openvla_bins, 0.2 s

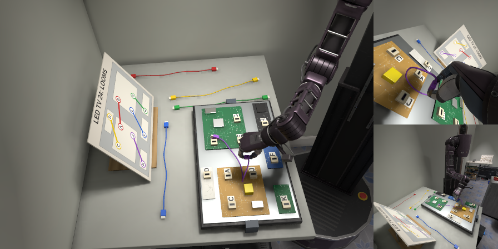R 196 103 1065, 0 51 86, -100 -3 2, 6, tips 14 26 104, 13 52 105, 5 37 55, -8 36 49, -18 34 45. Base. Camera 1040, -6 -62 -78

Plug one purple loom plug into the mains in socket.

118 126 142 156 125 126 0 128 130 127 128 127 127 128 128 126 127 128 128 128 128 128 128 128 128
